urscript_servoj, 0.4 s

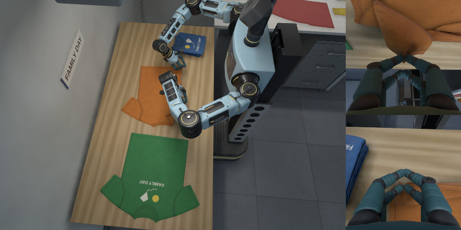R joints 81 37 -107 89 111 -92 -42, 355 -173 844, -60 -3 -80, -4 100 -1, 0, tips 19 -3 131, 19 6 132, -19 8 129, -19 -8 129. L joints 88 37 -104 108 -75 84 -22, 339 109 889, -39 1 -92, -2 -100 0, 0, tips 19 9 129, 19 -6 128, -19 -5 127, -19 4 127. Torso joints 699. Base. Camera 353 767 2039, 3 -44 -90, -100 -6 0
servoj([1.4056, 0.6434, -1.8620, 1.5523, 1.9331, -1.6090, -0.7398]) # right
rq_move(255) # right
set_thumb([0.019, -0.003, 0.131]) # right
set_index([0.019, 0.006, 0.132]) # right
set_middle([-0.019, 0.008, 0.129]) # right
set_ring([-0.019, -0.008, 0.129]) # right
servoj([1.5289, 0.6488, -1.8152, 1.8921, -1.3167, 1.4666, -0.3895]) # left
rq_move(255) # left
set_thumb([0.019, 0.009, 0.129]) # left
set_index([0.019, -0.006, 0.128]) # left
set_middle([-0.019, -0.005, 0.127]) # left
set_ring([-0.019, 0.004, 0.127]) # left
set_torso([0.699])
set_base([0.000, 0.000, 0.0000])

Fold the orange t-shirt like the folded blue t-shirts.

servoj([1.4069, 0.6712, -1.8652, 1.6092, 1.9108, -1.5810, -0.7129]) # right
set_thumb([0.019, 0.021, 0.114]) # right
set_index([0.019, -0.032, 0.102]) # right
set_middle([-0.019, -0.023, 0.108]) # right
set_ring([-0.019, 0.024, 0.107]) # right
servoj([1.5211, 0.6804, -1.8238, 1.9652, -1.3420, 1.4276, -0.3124]) # left
set_thumb([0.019, -0.011, 0.117]) # left
set_index([0.019, 0.022, 0.109]) # left
set_middle([-0.019, 0.022, 0.108]) # left
set_ring([-0.019, -0.021, 0.109]) # left
set_base([0.000, 0.000, 0.0001])
